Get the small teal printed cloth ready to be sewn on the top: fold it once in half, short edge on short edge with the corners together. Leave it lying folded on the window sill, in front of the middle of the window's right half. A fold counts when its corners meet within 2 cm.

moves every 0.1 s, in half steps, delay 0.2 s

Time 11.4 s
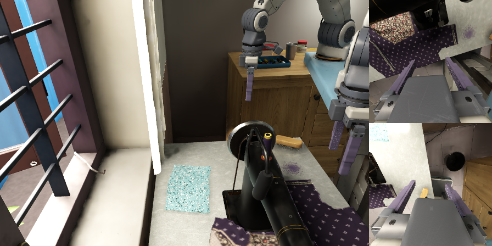C530 R553599467500600500523500597080e604492497 L583596369500600500522500597080e612480410

hold
R497502499500498500500 L500502506500498500500
R496504499499494503500 L501508515500496500500
R489508497499488503500 L500516532500492500500
R482514497497480505495 L499526549500488500497
R473520496496472506500 L493532568500484500500
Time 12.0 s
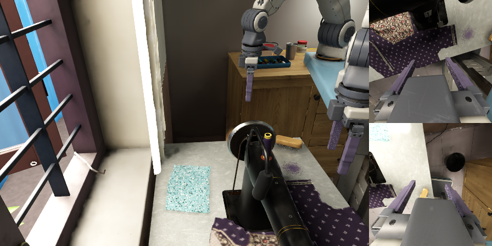C530 R552599467499600500520500598080e604492497 L583597370500600500521500598080e612479411

R469524495496466508500 L486534580500480500500
R467526494496462508500 L476530588500478500500
R464528493495462510495 L465526592500476500496
R464528493495460510500 L457520594501476502500
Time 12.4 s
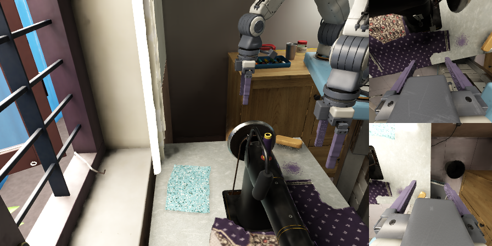C530 R547603466496600497502503600075e602494496 L581603383500600500510500599077e610479413

R464528493495460510500 L453518595501476502500
R464526493494462508500 L453516593503476501500
R465526495494462508495 L451516594502476499497
R465528495494462508500 L451516594502476499500
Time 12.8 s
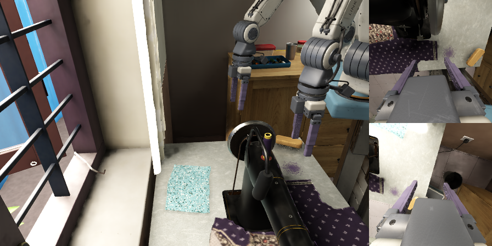C530 R541608465492599492477506597070e597497495 L573607400500600499496501600073e606479418

R464528493495460510500 L450516592501476502500
R462528493495460510500 L446520587501476502500
R464526493495460510495 L440522579503474501497
R464526493495462510500 L429528559503474501500
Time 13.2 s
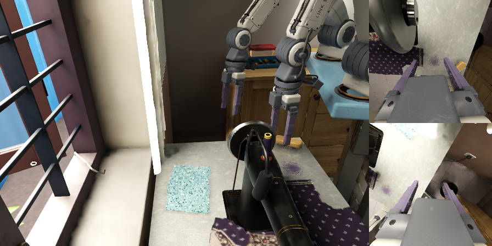C530 R534613464489598487454507589065e592502496 L565610416500600499481501598070e599481424

R465528495494462508500 L421534536503474501500
R465528495494462508500 L413538516500476500500
R464528493495460510495 L408542503500476500496
R464528493495460510500 L406542495500478500500
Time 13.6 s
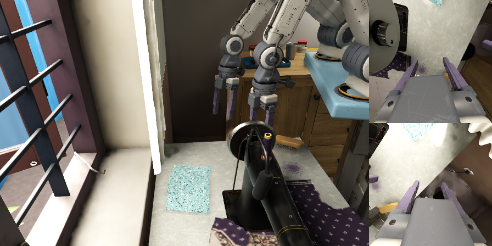C530 R528618463488597480434507575060e587507496 L552615426500600500465500594067e587485428

R464528493495460510500 L407544493501478502500
R464526493495460510500 L407544493501478502500
R467526494494462508495 L407544493501476502497
R467524496496464508500 L409542492501478502500
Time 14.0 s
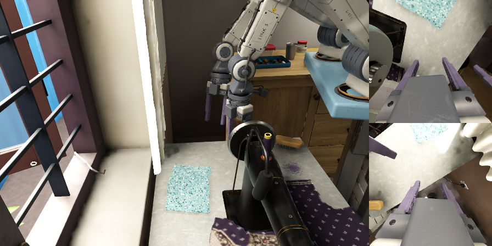C530 R521623461488596474417504555055e582513497 L535623425500600500452501588063e573495428

R471524495496468508500 L416538494500480500500
R477518495496474508500 L433530495500484500500
R482514497497482505500 L453522497501488502500
R489506499499488503500 L472512499501492502500
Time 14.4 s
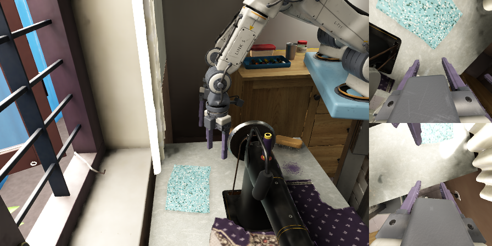C530 R515628460489594469407501536050e577521498 L519630424501600500441500580060e562506427

hold
hold
hold
L500502500
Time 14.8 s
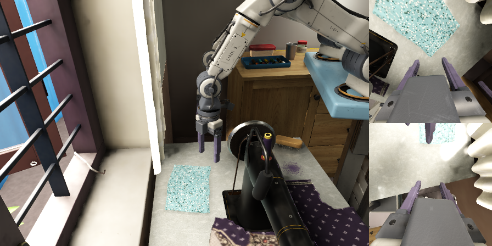C530 R514629460490594467404500529050e575524498 L514633424500600500437500578060e558511426

L500506500500502500500
L499516498500506500491
L499530498500510500500
L499542498500512500486
L499548498500512500500
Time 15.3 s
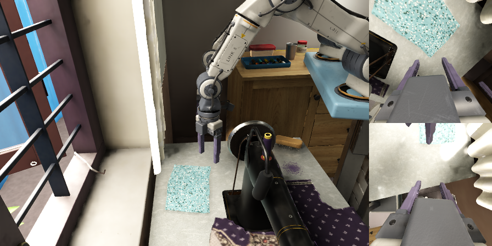C530 R514629460490594467404500529050e575524498 L513634424500600500438500578060e558512426

L499548498500510500500
L500542500500508500500
L498532501
L500522500
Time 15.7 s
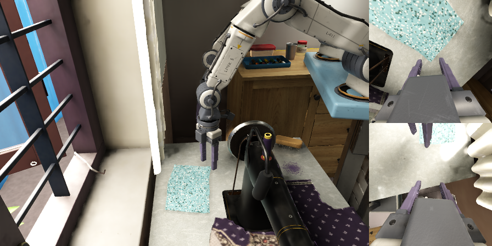C530 R514629460490594467404500529050e575524498 L513642423500600500444500583046e554518426

L500512500
L500508500498500501460
R499502498 L500508500500500500460
L502508499500500500468
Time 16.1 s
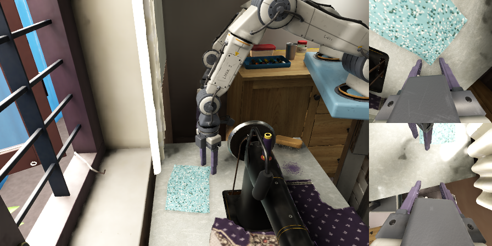C530 R514629460490594467404500529050e575524498 L513646423500600500445500584046e553521426

hold
hold
R500500500
hold
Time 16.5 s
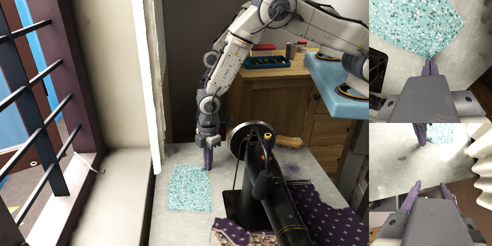C530 R514629460490594467404500529050e575524498 L513646424500600500445500584001e553521426

hold
L506504498500502500500
L510500499500504500500
L518490503499508498500
L525480506499514498500
L527474512498520501500
L535476516500526500500
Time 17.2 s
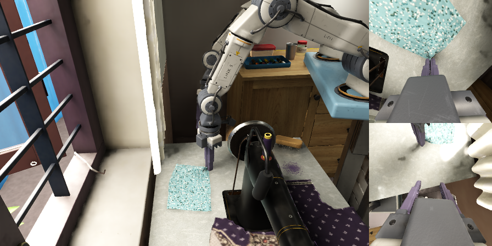C530 R514629460490594467404500529050e575524498 L515646424500600500447500585001e553520426

R500500500 L542484518500530500500
L546490519500534500500
L548496518500536500500
L546498519500538500500
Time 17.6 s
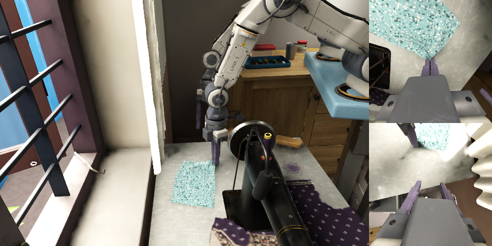C530 R514629460490594467404500529050e575524498 L520642426500600500461500592001e556514428

L544500517499534498500
L537500515499528498500
L527500512500522500500
L518500509500514500500
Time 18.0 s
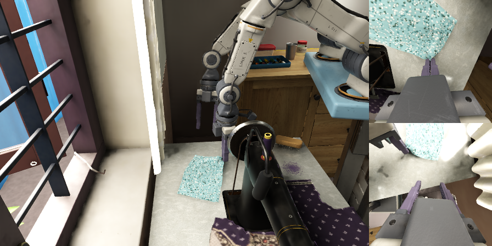C530 R514629460490594467404500529050e575524498 L529641430500600500482500598001e559510430

L509500503500508500500
L504500501
hold
hold
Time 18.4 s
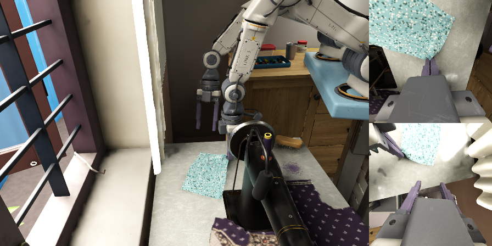C530 R514629460490594467404500529050e575524498 L533641431500600500493500600001e560509431

R499502496500498500500
R497508490502494499500
R495516478504486499500
R493524466504480501497
R488532456506472500500
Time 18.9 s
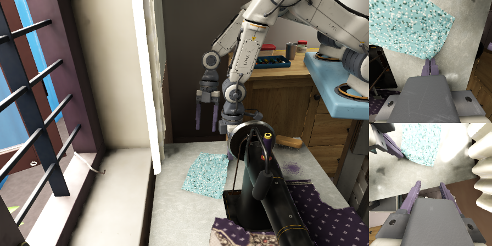C530 R513630459491594468404500527050e575525498 L533641431500600500493500600001e560509431

R487538447506468500500
R486542446506466500500
R488540449506468500500
R488538458506474500500
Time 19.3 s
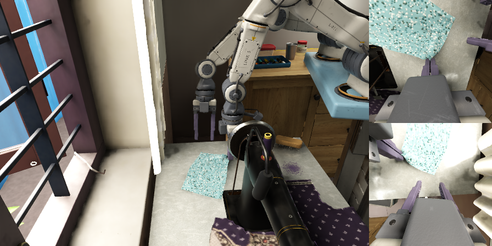C530 R511636451497596471400500509047e573536493 L533641431500600500493500600001e560509431

R489536468504480501500
R493530479502488499500
R496524489502492499500
R498516494
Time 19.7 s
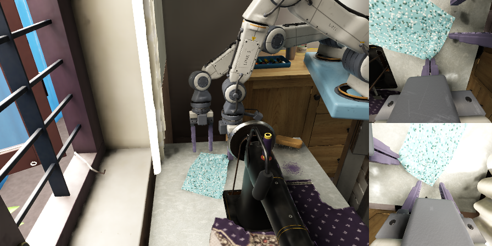C530 R509643443502597474400500493047e571554488 L533641431500600500493500600001e560509431

R499510498
hold
R500502500
hold
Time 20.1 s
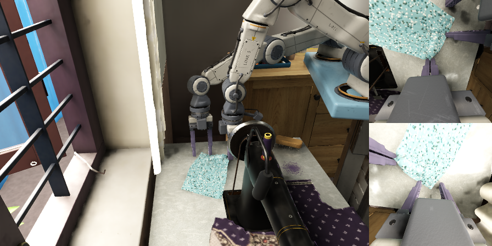C530 R509645442503597475400500491047e572564487 L533641431500600500493500600001e560509431

R500502500500500500460
R500502500500500500460
R500502500500500500467
R502502499
hold
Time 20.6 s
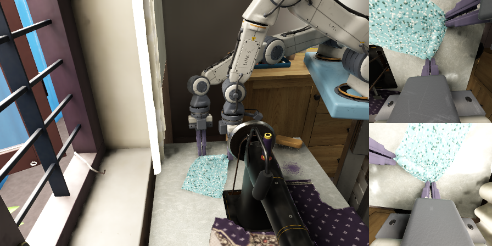C530 R509645442502597475400500491001e572564487 L533641431500600500493500600001e560509431

hold
hold
R503494503500504500500 L501492502500502500500
R507484508500506500500 L499482503500504500500
R509462516498512501500 L500466506501508502500
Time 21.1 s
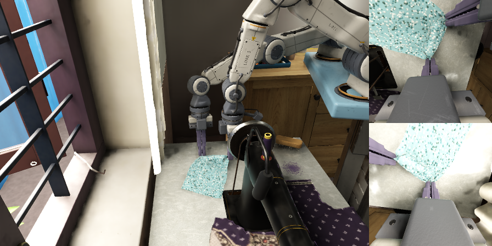C530 R509645442502597475400500491001e572563487 L533641431500600500493500600001e560509431

R514444525498518501500 L499450509501512502500
R521426531500524500500 L499434511501516502500
R525416538502528499500 L500424513501518502500
R526412540500528500500 L501422515501518502500
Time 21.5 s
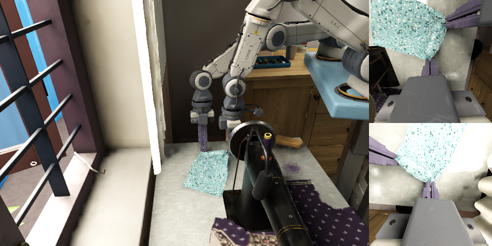C530 R510640445500596474400500498001e572549488 L533636432499600500497500600001e563505432

R528412539500528500500 L499420515501520502500
R528410539499530498500 L499420515501520502500
R528408539501530497500 L498418513501520502500
R526408540501530497500 L501418515501520502500
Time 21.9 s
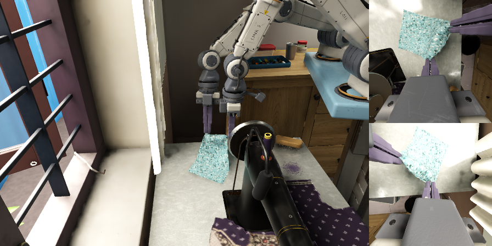C530 R515625452495596474401499515001e577526492 L532622435498600500509500600001e572496433

R525412538502528499500 L498420513501520504500
R524420534500526500500 L498426513501518504500
R521432531500522500500 L499438511499514503500
R514450523500518500500 L499454509498510501500
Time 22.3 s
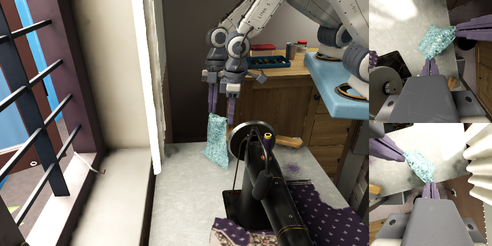C530 R519608459491597476406500534001e585510497 L532607437496600501521500598001e583488433

R509466516501512497500 L499470504500508500500
R505482509 L499484503
R503492503
R500498500500500500500 L500498500
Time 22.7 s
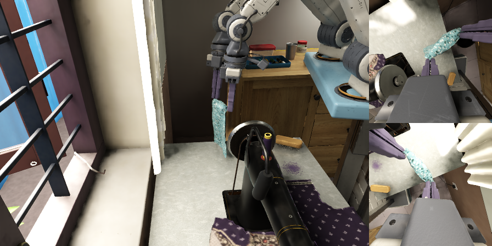C530 R522598463488597477411500545001e591502500 L532598439495600501529500596001e589485434

hold
R500500500
hold
hold
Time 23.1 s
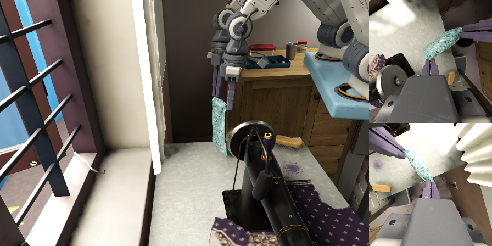C530 R523597464489597477411500545001e591501500 L532597439495600502529500596001e590484434

hold
hold
hold
hold
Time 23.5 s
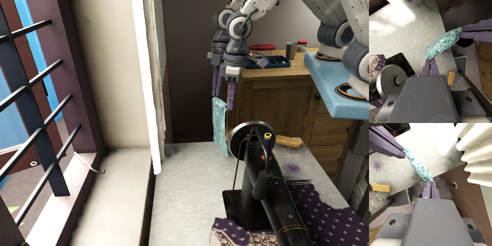C530 R523597464489597477411500545001e591501501 L532597439495600502529500596001e590484434

hold
R500504494 L501504496
R500512487 L500512487500498500500
R500524475 L500524475500496500500
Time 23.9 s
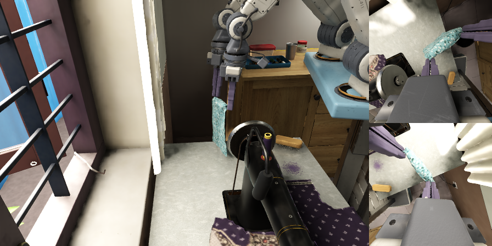C530 R523597464489597477411500545001e591501501 L532597439495600502529500596001e590484434

R498534467498500501500 L498534467500496500500
R489542461 L490544463500494500500
R479548463 L479548463500494500500
R467554469 L467552469498494501500
